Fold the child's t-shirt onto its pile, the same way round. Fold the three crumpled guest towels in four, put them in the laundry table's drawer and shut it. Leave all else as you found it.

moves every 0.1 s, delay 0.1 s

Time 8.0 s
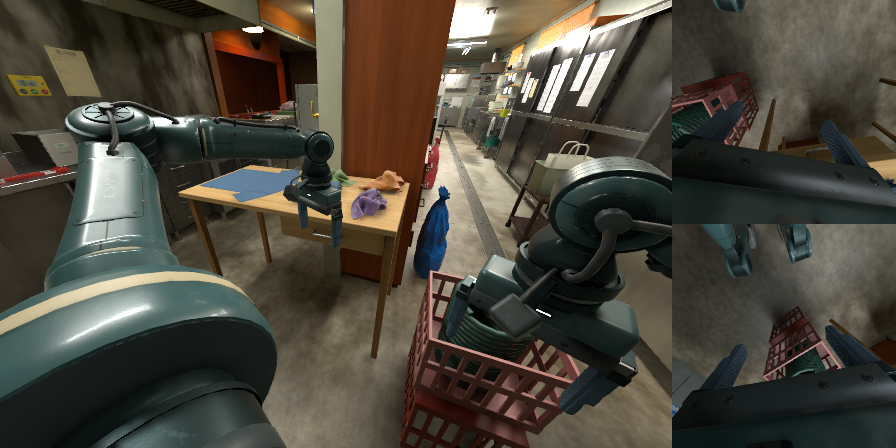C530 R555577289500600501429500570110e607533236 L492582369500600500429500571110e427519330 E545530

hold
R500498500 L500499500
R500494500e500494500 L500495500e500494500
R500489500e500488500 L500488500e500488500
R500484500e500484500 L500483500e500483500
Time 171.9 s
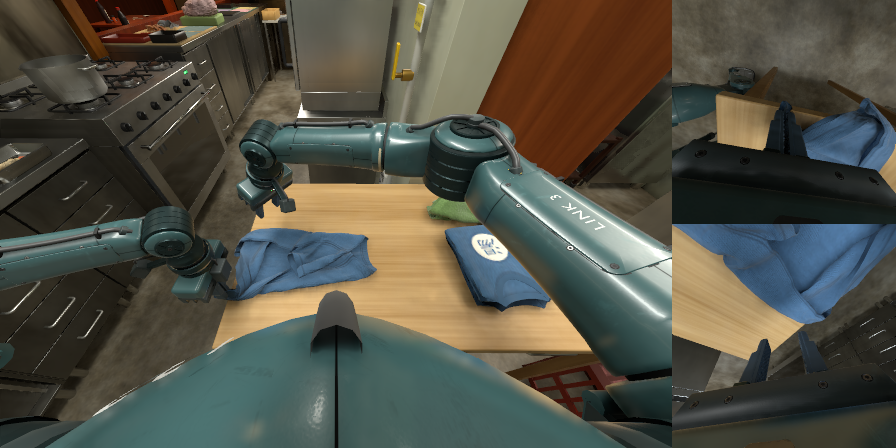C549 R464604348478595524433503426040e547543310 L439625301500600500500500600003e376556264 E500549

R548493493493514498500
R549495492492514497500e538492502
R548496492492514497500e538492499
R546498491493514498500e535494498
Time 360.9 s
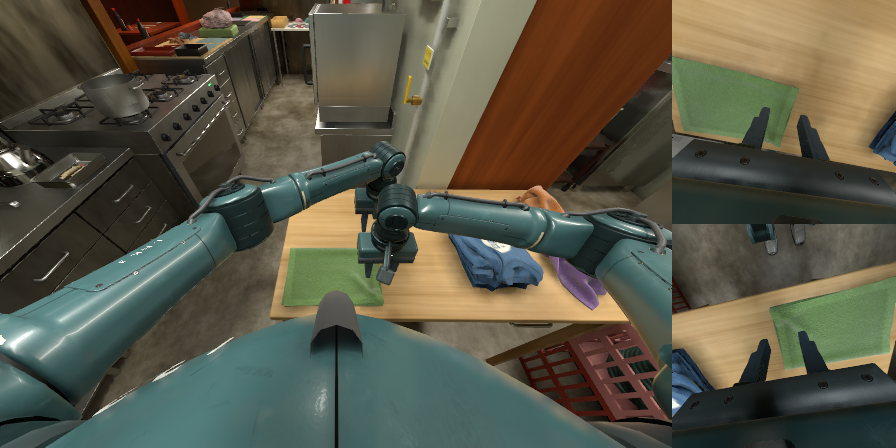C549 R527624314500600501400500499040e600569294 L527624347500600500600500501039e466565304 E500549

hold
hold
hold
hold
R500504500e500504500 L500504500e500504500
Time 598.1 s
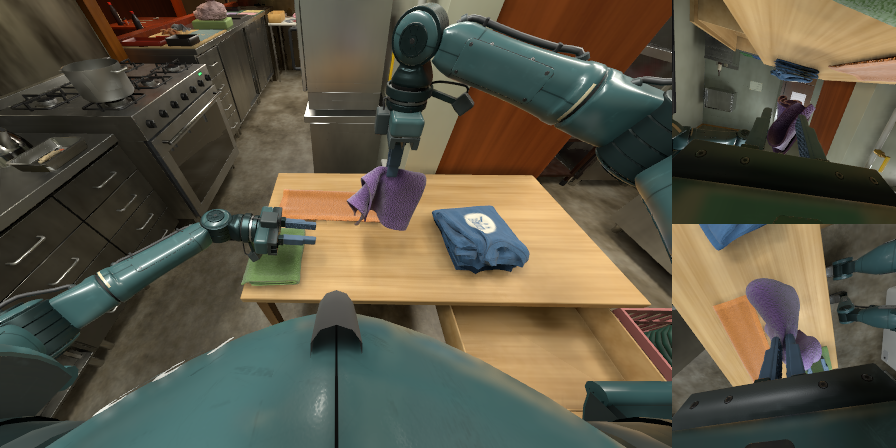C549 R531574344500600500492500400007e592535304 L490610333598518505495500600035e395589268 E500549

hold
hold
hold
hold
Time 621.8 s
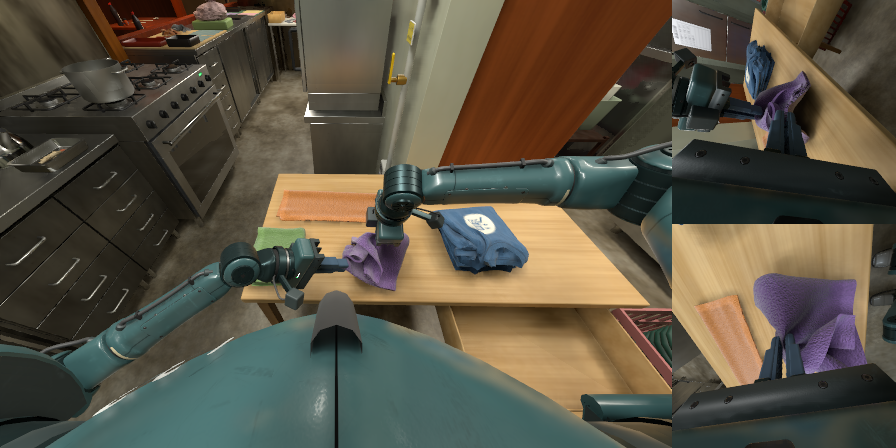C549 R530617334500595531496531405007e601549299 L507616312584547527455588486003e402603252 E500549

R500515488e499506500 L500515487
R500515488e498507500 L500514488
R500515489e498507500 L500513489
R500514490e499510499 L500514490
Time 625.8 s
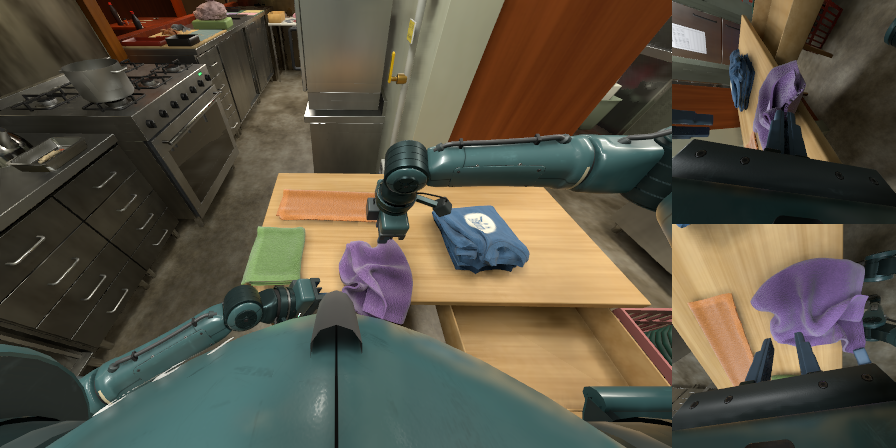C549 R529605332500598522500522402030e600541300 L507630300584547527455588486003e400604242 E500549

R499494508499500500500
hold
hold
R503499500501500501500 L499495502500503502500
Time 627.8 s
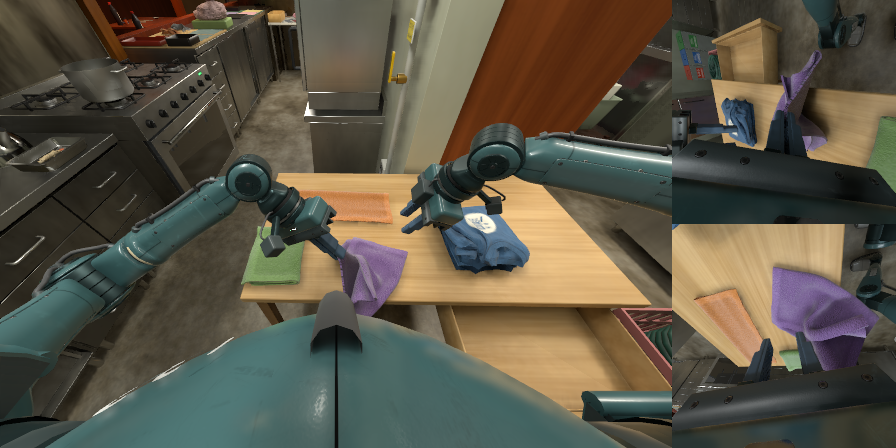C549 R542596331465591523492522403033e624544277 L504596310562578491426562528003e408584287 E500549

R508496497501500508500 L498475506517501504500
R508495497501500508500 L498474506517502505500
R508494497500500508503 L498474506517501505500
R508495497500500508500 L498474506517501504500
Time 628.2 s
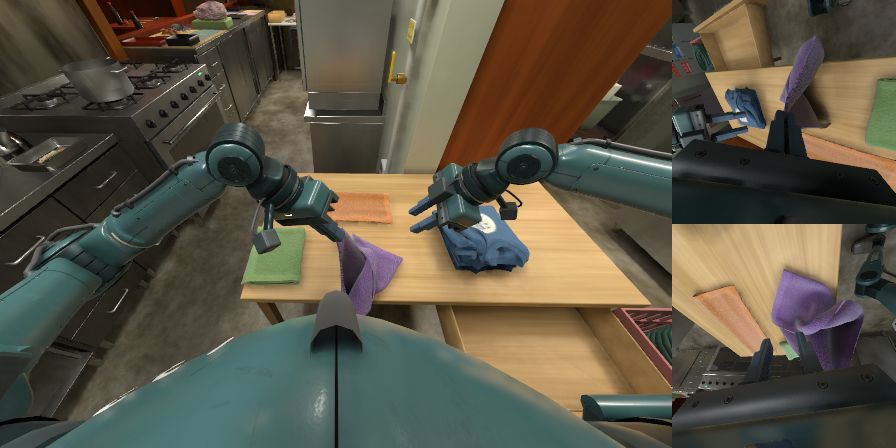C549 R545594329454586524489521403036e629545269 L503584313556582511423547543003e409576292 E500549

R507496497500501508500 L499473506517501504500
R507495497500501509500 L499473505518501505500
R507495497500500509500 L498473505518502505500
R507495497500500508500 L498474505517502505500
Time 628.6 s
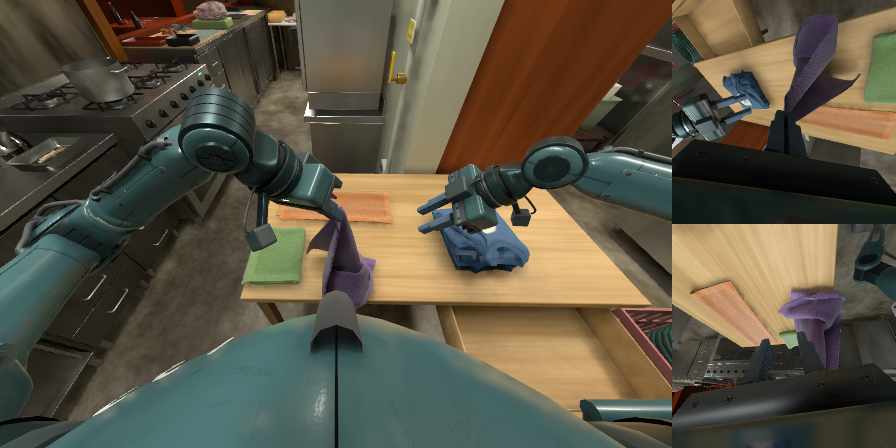C549 R549592328444579525486520403036e632545261 L503572315551580532421529555003e410568297 E500549

R506495497500500508500 L498474505516502505500
R506495497500500508500 L498474504513506507500
R507495497501500508500 L498474504511510509500
R506496496500500508500 L499475504510510510500
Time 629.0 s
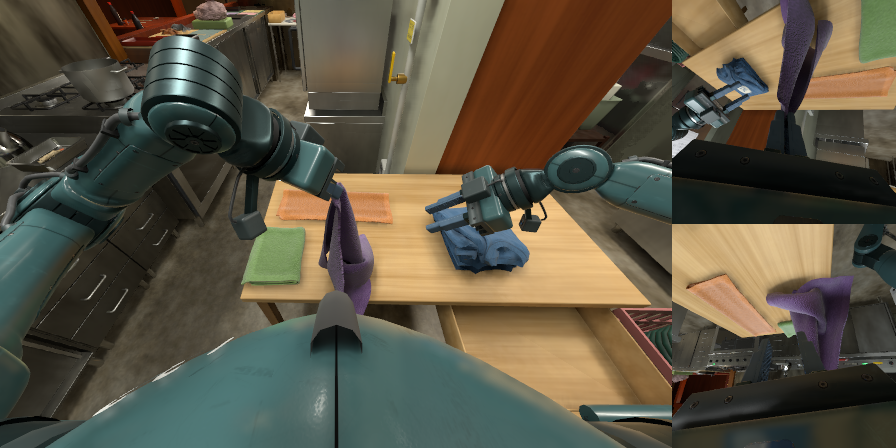C549 R552590327435571525483519403036e635546255 L502561317546577544425508565003e413558301 E500549

R506496496500500508500 L499475504509510510500
R506496497500500508500 L499475504509510510500
R505495497500501508500 L498476504509510509500
R505496497500501508500 L498477503509510509500
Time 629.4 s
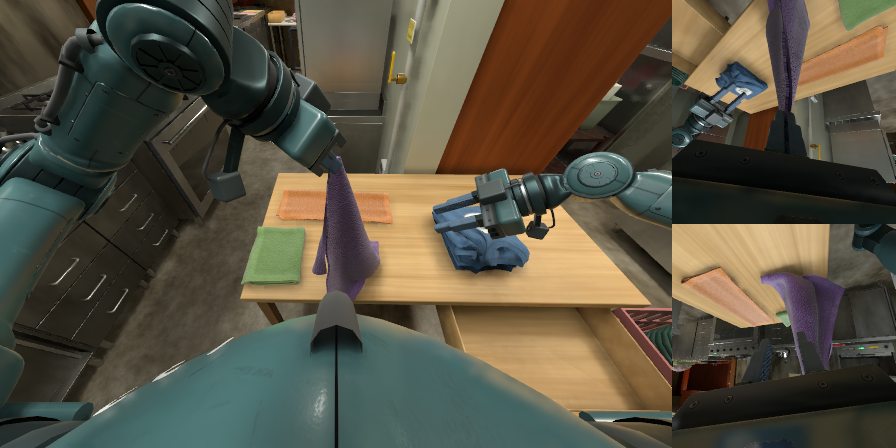C549 R554588325426563525481516403036e636545249 L501550319542577548436488576003e416547304 E500549

R504496497500500507503 L498477503508510509500
R504496497500500507500 L499478503508509509500e498471499
R504496497500500507500 L499479503508509508500e495468496
R504496497500500506500 L498479502508509508500e498476497
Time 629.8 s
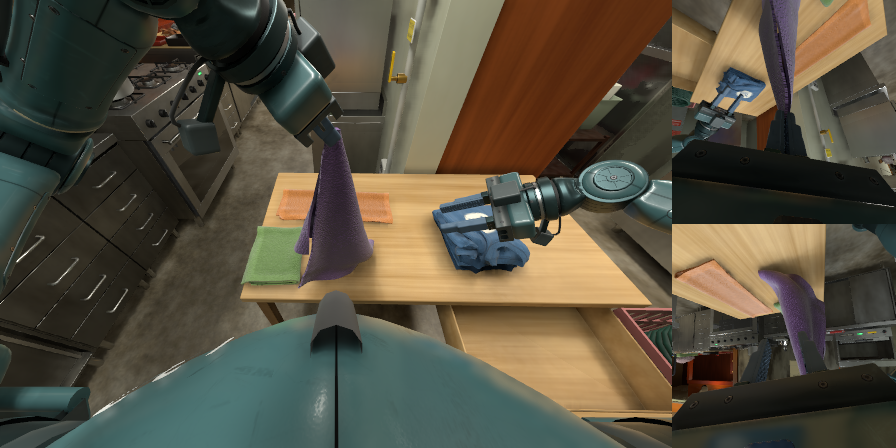C549 R556586324420554526479514403039e637545245 L500540320538577551450470582003e416535304 E500549

R503497498501500506500 L499480502507508507500e502483499
R503497498501500506500 L499482502507507507500
R503497497500500505500 L499483502506507507500
R503497497500500505500 L499484501506507506500e498482495
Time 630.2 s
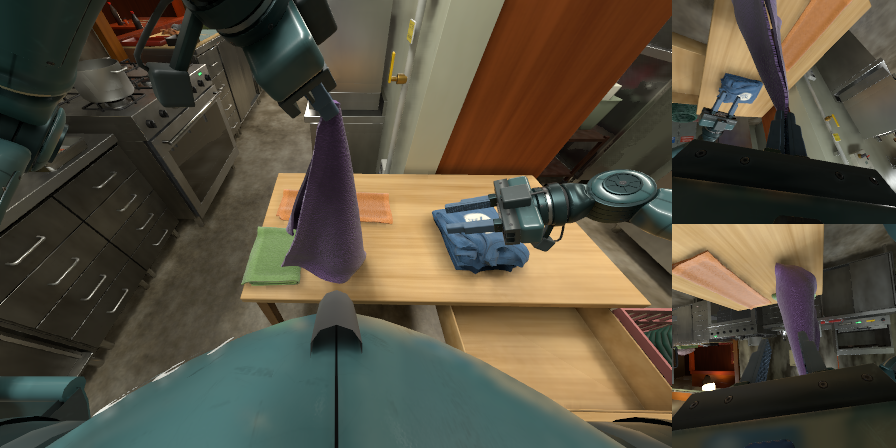C549 R557585322416547526478513403039e637545243 L500532321536576555464457583003e417528304 E500549

R503497498500500505500 L499485502506506506500e495479493
R502498498500500504500 L499486501505506505500e497483494
R502499498500500503500 L500488501504505504500
R501499499500500502500 L499493501503503503500
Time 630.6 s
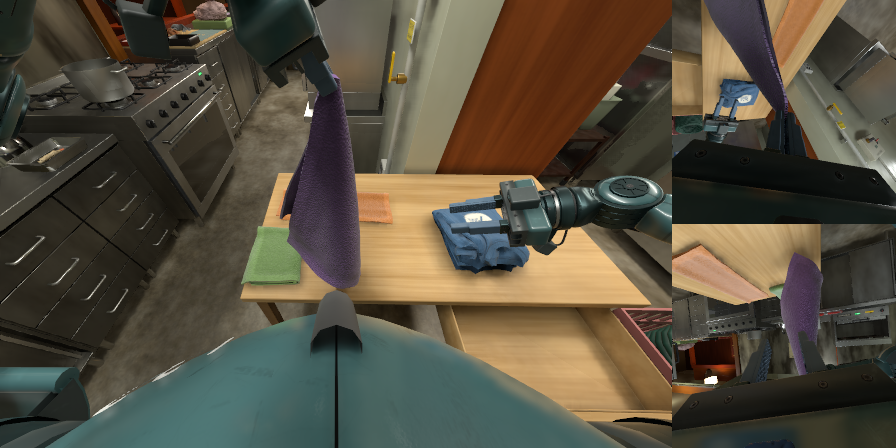C549 R559584322413542526477512403039e637544241 L500525321535574557475449582003e416521301 E500549

hold
hold
hold
hold
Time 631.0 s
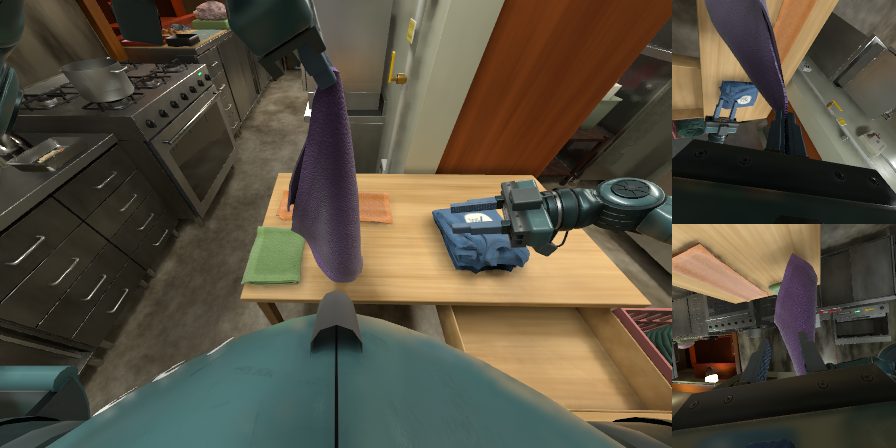C549 R559584322413541526477512403039e637544241 L499525321535574558476448582003e416521301 E500549

hold
hold
hold
hold
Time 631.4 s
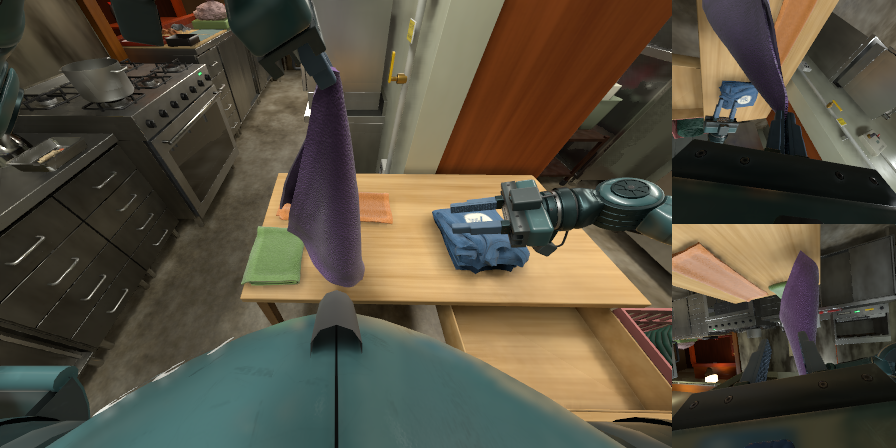C549 R559584322413541526477512403039e637544241 L499525321535574558476448582003e416521301 E500549

hold
hold
hold
hold
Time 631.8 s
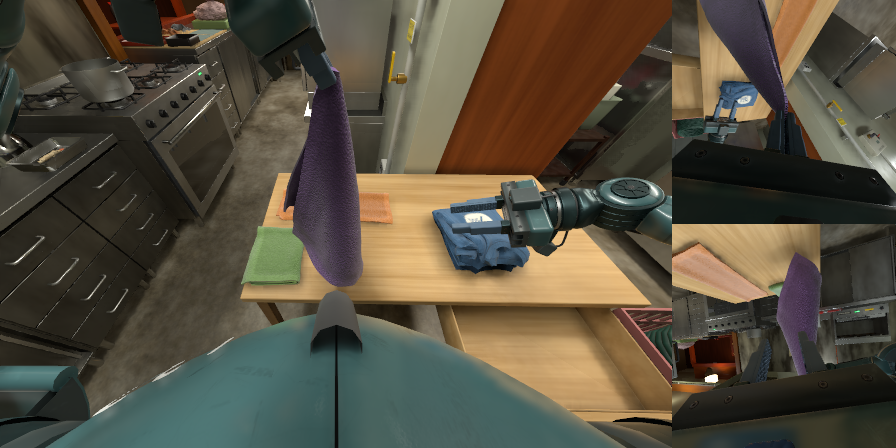C549 R559584322413541526477512403039e637544241 L499525321535574558476448582003e416521301 E500549

hold
hold
hold
hold
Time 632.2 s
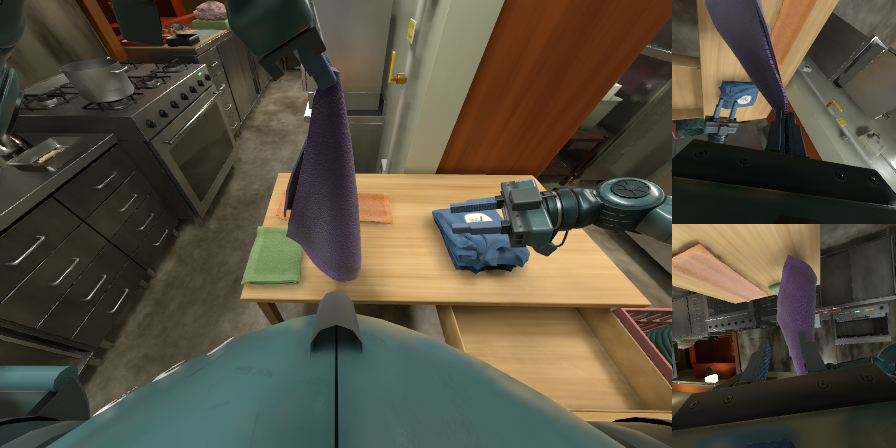C549 R559584322413541526477512403039e637544241 L499525321535574558476448582003e416521301 E500549

hold
hold
hold
hold
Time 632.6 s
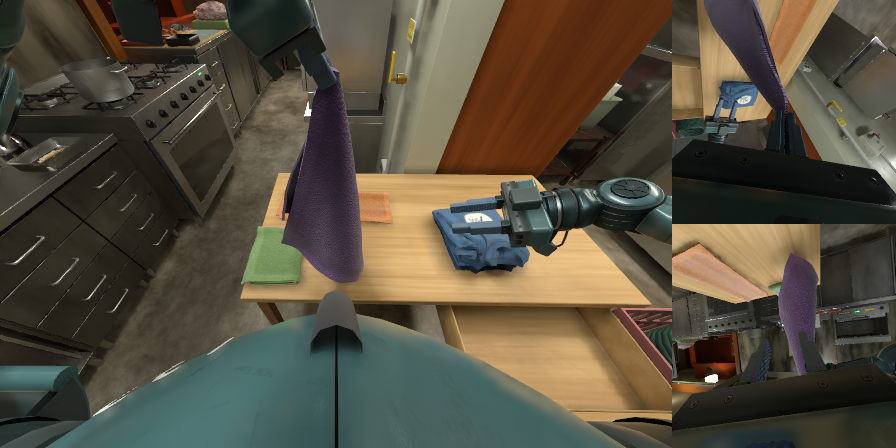C549 R559584322413541526477512403039e637544241 L499525321535574558476448582003e416521301 E500549

hold
hold
hold
hold
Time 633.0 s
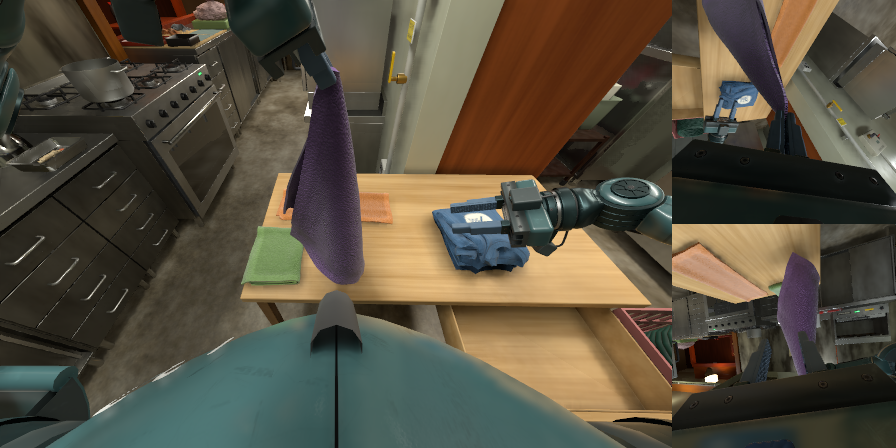C549 R559584322413541526477512403039e637544241 L499525321535574558476448582003e416521301 E500549

hold
hold
hold
hold
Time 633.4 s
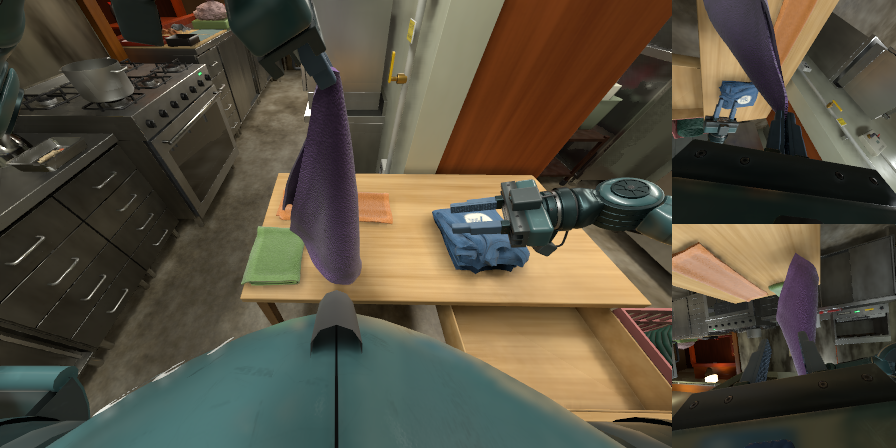C549 R559584322413541526477512403039e637544241 L499525321535574558476448582003e416521301 E500549

hold
hold
hold
hold
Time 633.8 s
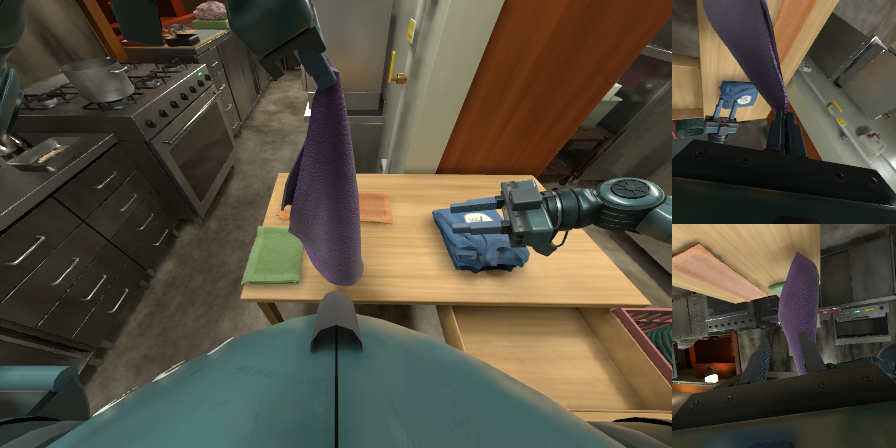C549 R559584322413541526477512403039e637544241 L499525321535574558476448582003e416521301 E500549

hold
hold
hold
hold
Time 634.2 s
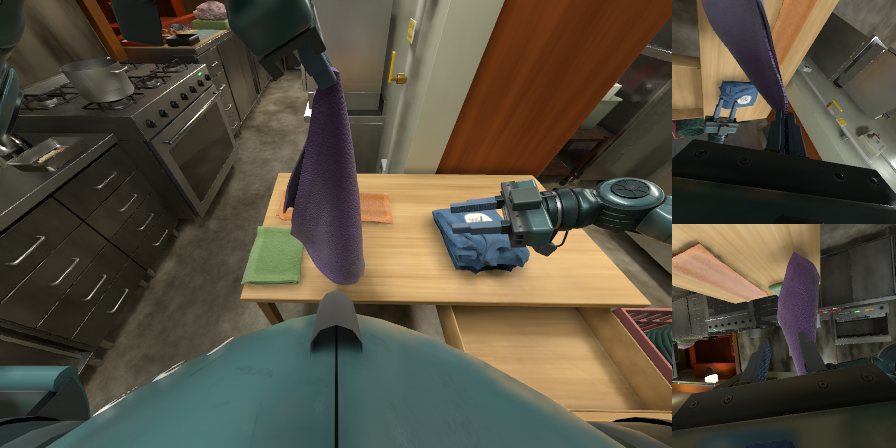C549 R559584322413541526477512403039e637544241 L499525321535574558476448582003e416521301 E500549

hold
hold
hold
hold
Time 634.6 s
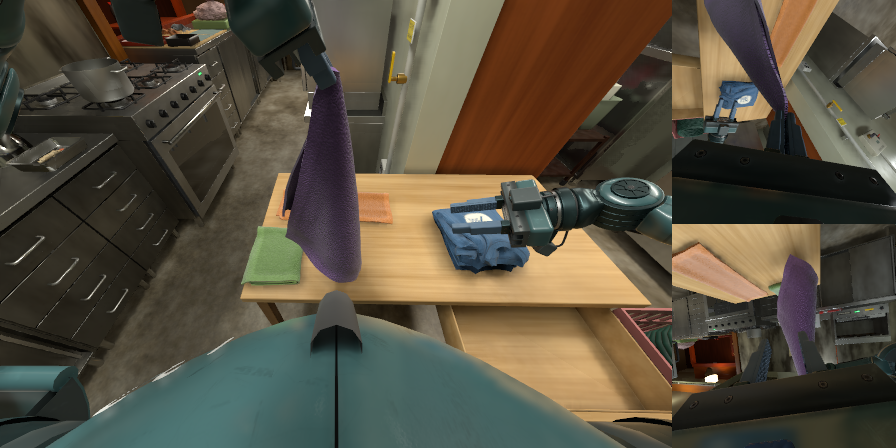C549 R559584322413541526477512403039e637544241 L499525321535574558476448582003e416521301 E500549

hold
hold
hold
hold
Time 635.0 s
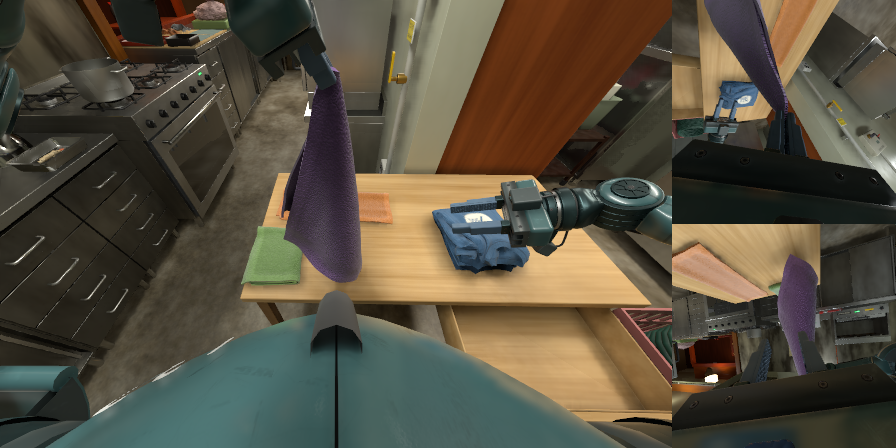C549 R559584322413541526477512403039e637544241 L499525321535574558476448582003e416521301 E500549

hold
hold
hold
hold
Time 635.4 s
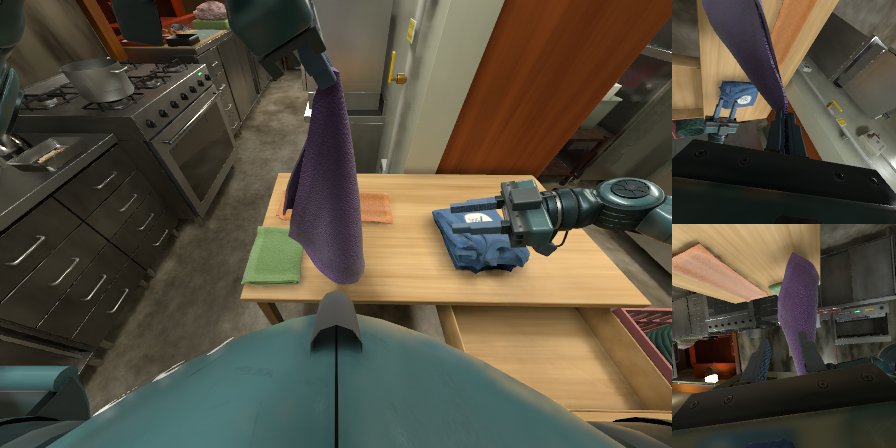C549 R559584322413541526477512403039e637544241 L499525321535574558476448582003e416521301 E500549

hold
hold
hold
hold
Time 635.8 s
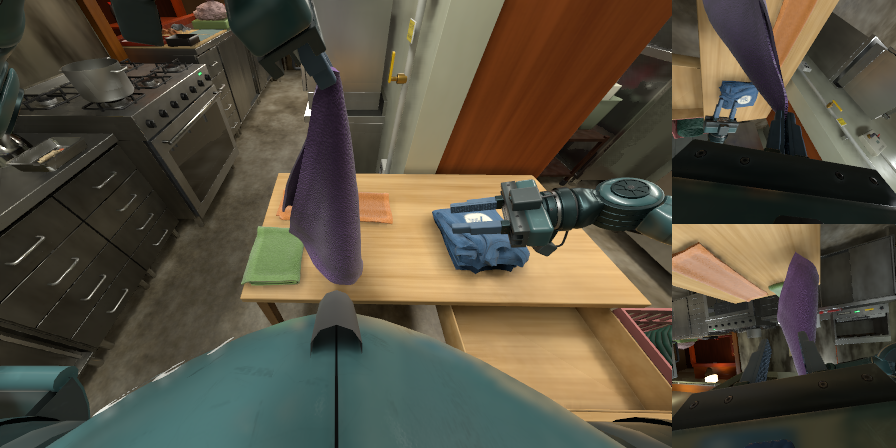C549 R559584322413541526477512403039e637544241 L499525321535574558476448582003e416521301 E500549

hold
hold
hold
R499500499 L501499501499498499500
L501499502498495498500
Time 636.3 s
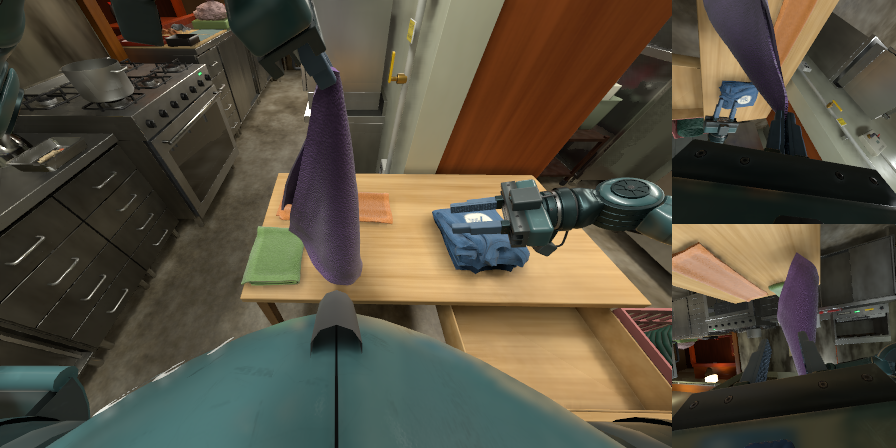C549 R559583322413541526477512403039e637544241 L500525322535574558475448582003e416520301 E500549

R498500498500501501500 L501499503498494498500
R498500497 L501499504499493498500
R498500497 L501498504498493498500
R497500498 L502498504498492497500
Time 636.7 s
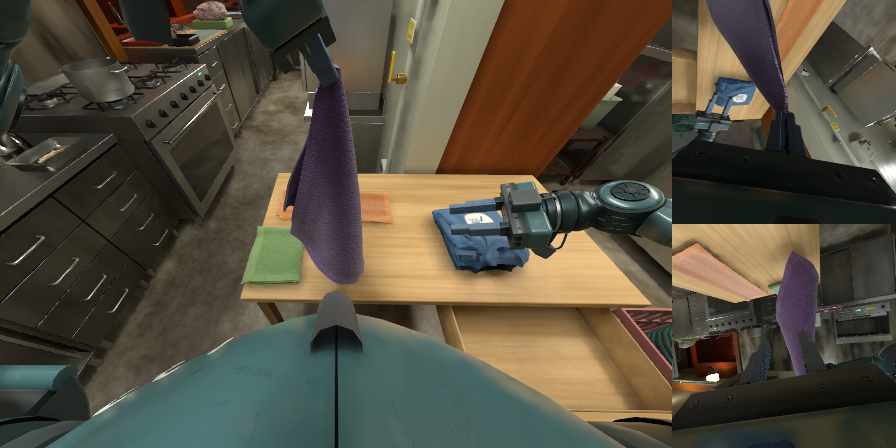C549 R558584321413540527476512404039e637544240 L500524323532575558466452580003e418519302 E500549

R497500498500501501500 L502499505498491497500e503491498
R497499497 L502499505497490496500e500486495
R497499496 L501498505497490496500e502488496
R497500496 L501498505497490496500
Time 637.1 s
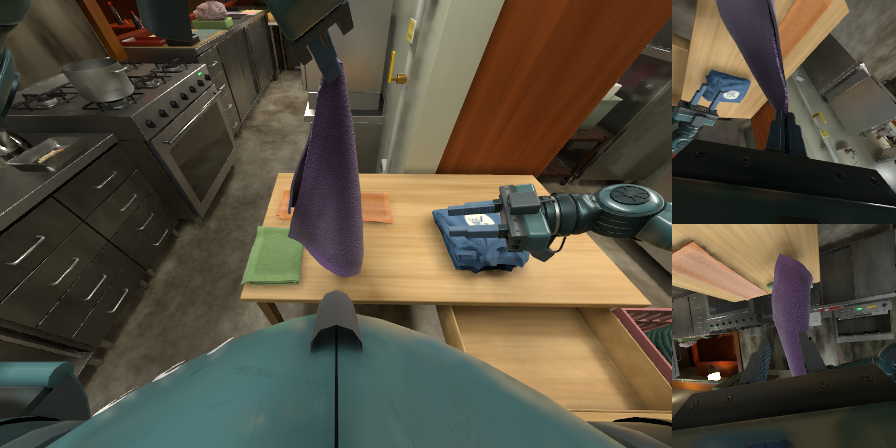C549 R556583319412539528475511404039e637544239 L501524325527576559452457577003e419515300 E500549

R497500497500501501500 L502498506497489496500
R497500497 L503498506496488496500
R496500496501500501500 L503499505496489496500e506491498
R496499496501500501500 L502499506497489495500e503487495
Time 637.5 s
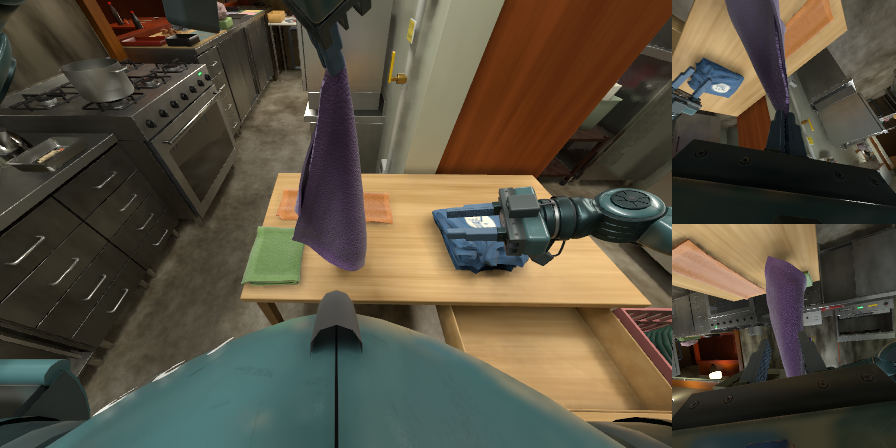C549 R555583318412539528474511404039e638544238 L502523327522578559438465570003e422512300 E500549

R496499496500501501500 L502498506497488495500e505489497
R496500496 L503498506496488495500e509493500
R496500496500501501500 L503499506496488496500
R497499497 L503499506496488496500
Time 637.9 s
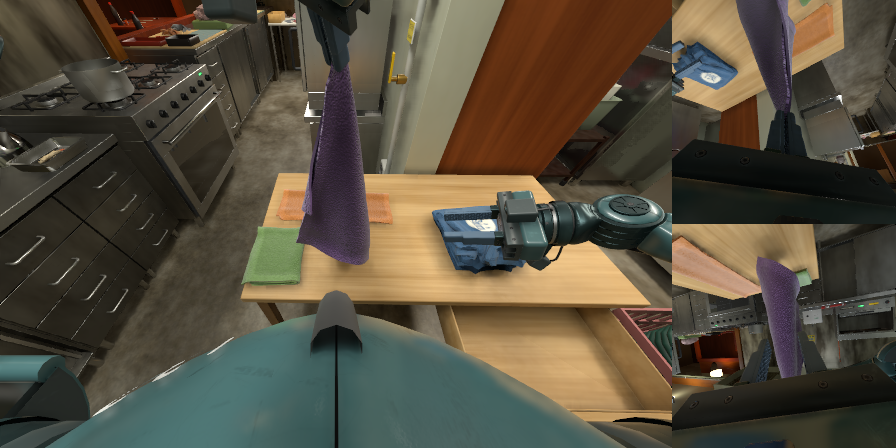C549 R553583316412537529473511404039e638543237 L503523330517580558424473559003e425509300 E500549

R497499497 L503499506498487496500e508491497
R496500496501501501497 L503500506499487496500e506485493
R496499496 L503499506499487496500e508488495
R496499496500501501500 L503499506499487496500
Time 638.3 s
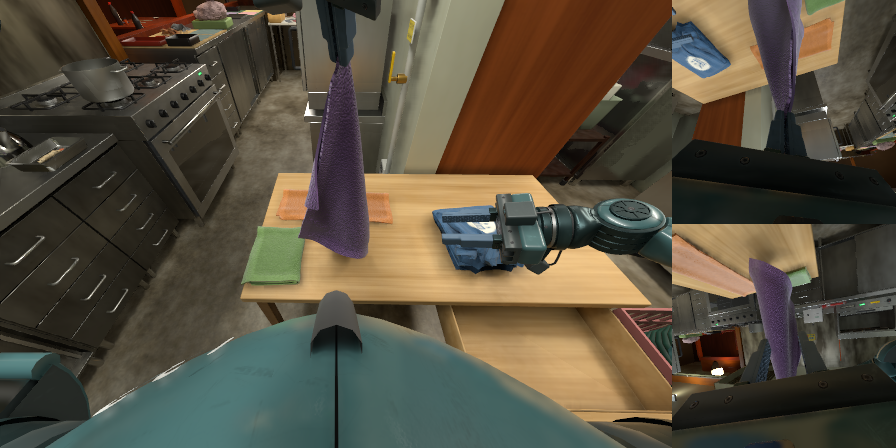C549 R551583314412536531471512405036e638543236 L504522333510581558413480544003e429504298 E500549

R496500496 L504499506500488497500
R496500496500500501500 L504499506500488497500
R497499496 L504499506499487497500e510491497
R497500496500501501500 L503499506499488497500e509486493
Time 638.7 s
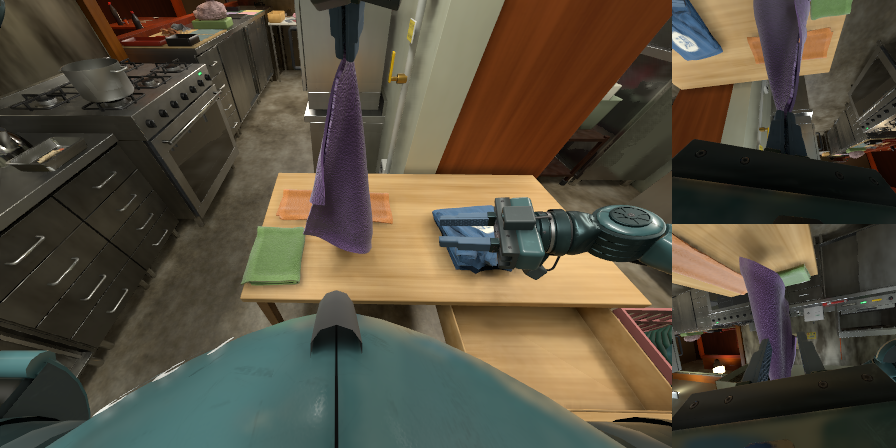C549 R550583313412535531471512405036e638542235 L506522336503581558405485527003e434501298 E500549

R496500497 L503499505500489497500e509490495
R496500497 L503499505500489497500e511496498
R497499497501501501500 L503500506500489497500e512498500
R498499497 L503500505500489497500e511498500
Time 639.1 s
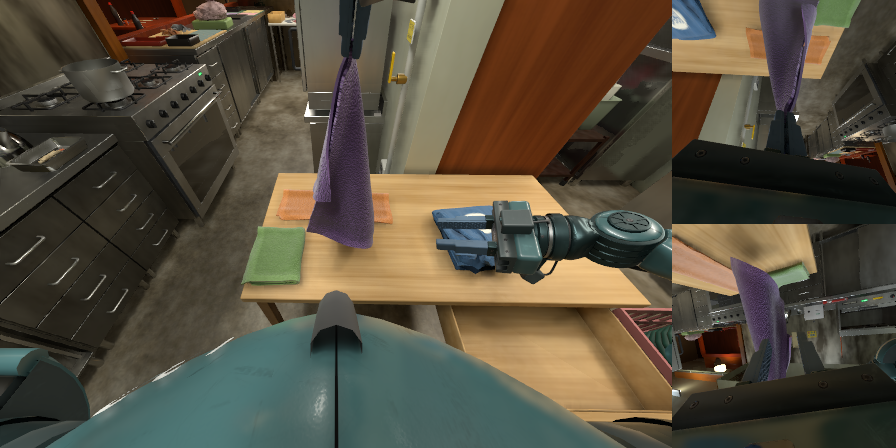C549 R548583311412534533470511405036e638542234 L507522338497582557401489510003e439498297 E500549

R497500497 L503499504500490497500
R497500497 L503499504499491498500
R497500498500500501500 L503500504499492498500
R498500498500501501500 L503500504500492498500e508494496
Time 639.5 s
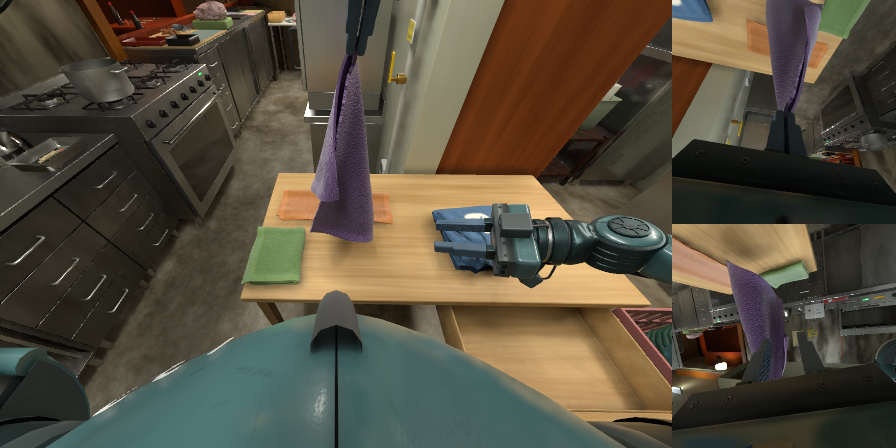C549 R547582310412533533469512406036e638542234 L509522340492583556400493495003e443498297 E500549

R498500497 L503500503500493498500
R498499498 L502499502500494498500
L501500502
R500500500 L500500501500499500500
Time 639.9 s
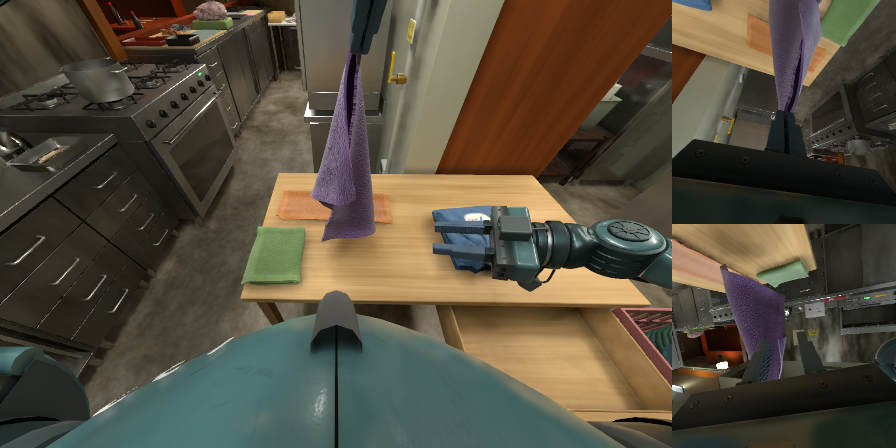C549 R546582309412532534468511406036e638542233 L510522341489583555401496486003e446497296 E500549

L500500500
hold
hold
hold
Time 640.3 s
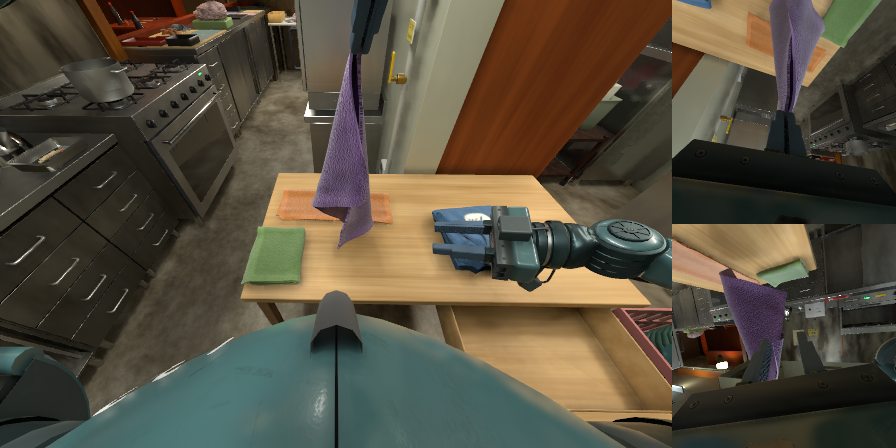C549 R546582309412532534468512406036e638542233 L510522342488583554401496486003e446497296 E500549

hold
hold
hold
hold
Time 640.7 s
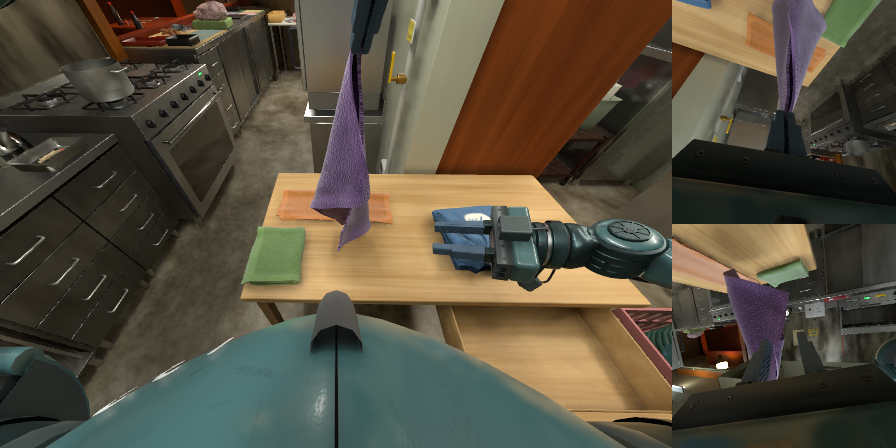C549 R546582309412532534468512406036e638542233 L510522342488583554401496486003e446497296 E500549

hold
hold
hold
hold
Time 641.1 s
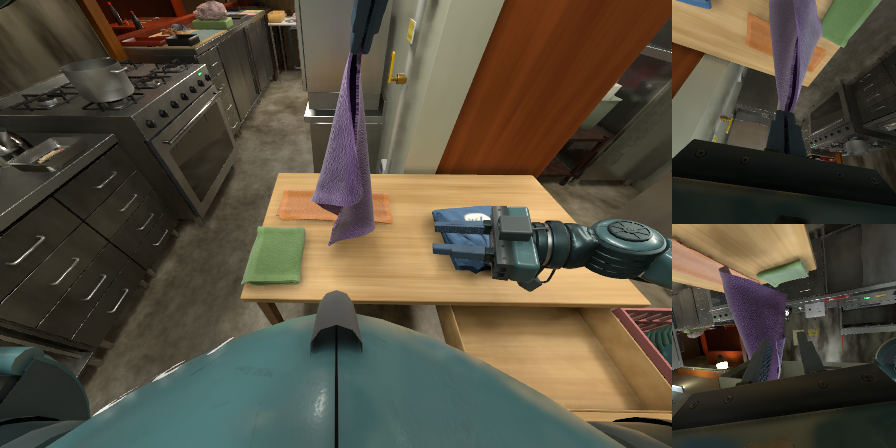C549 R546582309412532534468512406036e638542233 L510522342488583554401496486003e446497296 E500549

hold
hold
hold
hold
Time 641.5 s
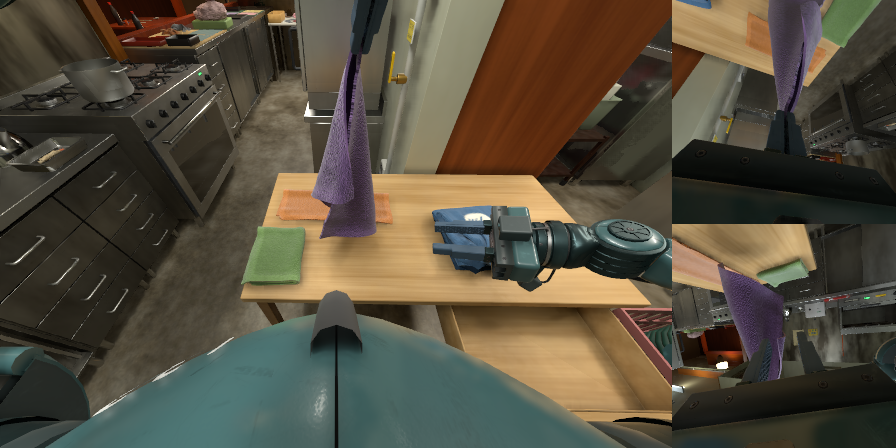C549 R546582309412532534468512406036e638542233 L510522342488583554401496486003e446497296 E500549

hold
hold
hold
hold
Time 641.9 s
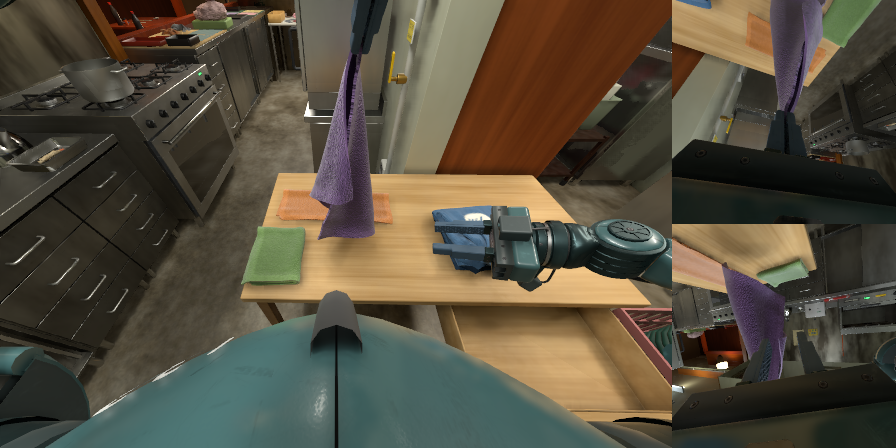C549 R546582309412532534468512406036e638542233 L510522342488583554401496486003e446497296 E500549

hold
hold
hold
hold
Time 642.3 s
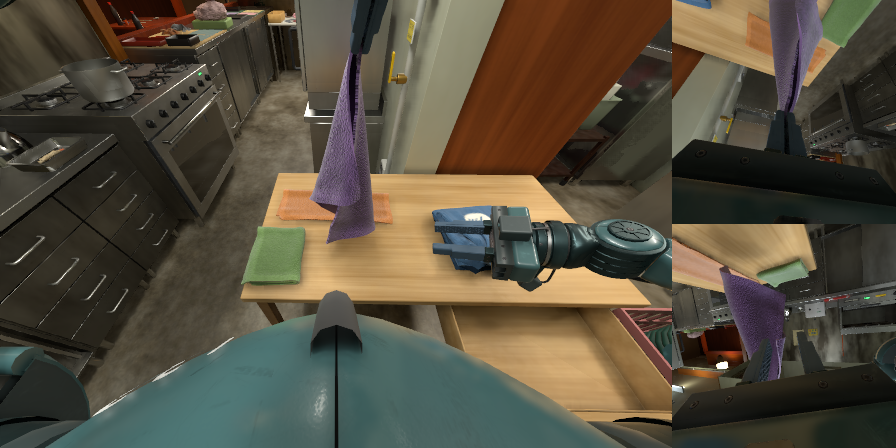C549 R546582309412532534468512406036e638542233 L510522342488583554401496486003e446497296 E500549

hold
hold
hold
hold
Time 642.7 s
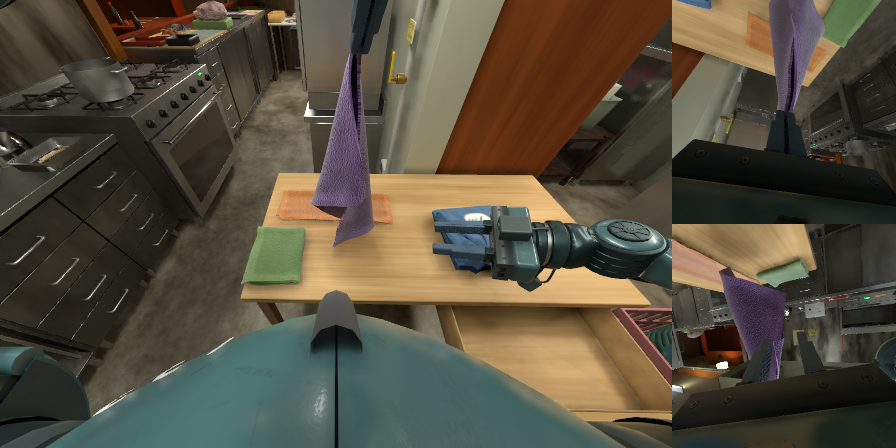C549 R546582309412532534468512406036e638542233 L510522342488583554401496486003e446497296 E500549

hold
hold
hold
hold
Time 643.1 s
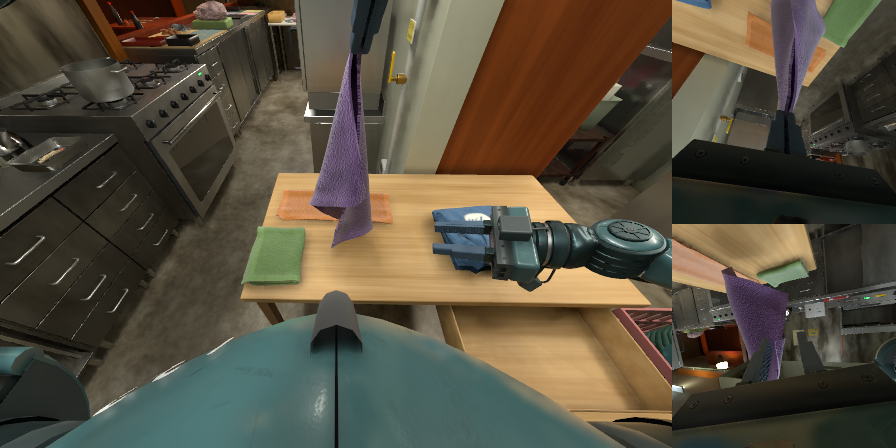C549 R546582309412532534468512406036e638542233 L510522342488583554401496486003e446497296 E500549

hold
hold
hold
hold
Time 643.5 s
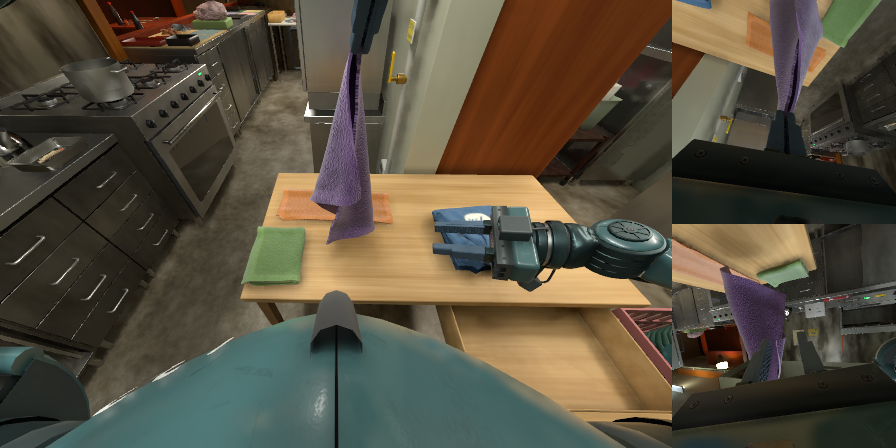C549 R546582309412532534468512406036e638542233 L510522342488583554401496486003e446497296 E500549

hold
hold
hold
hold
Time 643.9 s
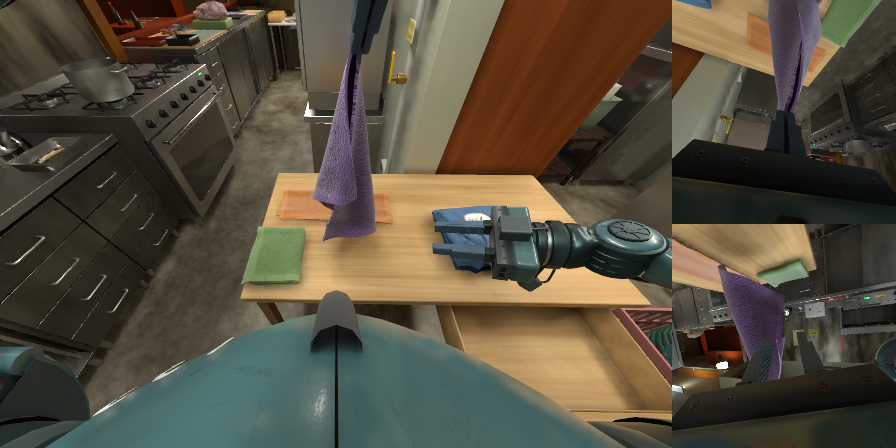C549 R546582309412532534468512406036e638542233 L510522342488583554401496486003e446497296 E500549

hold
hold
hold
hold
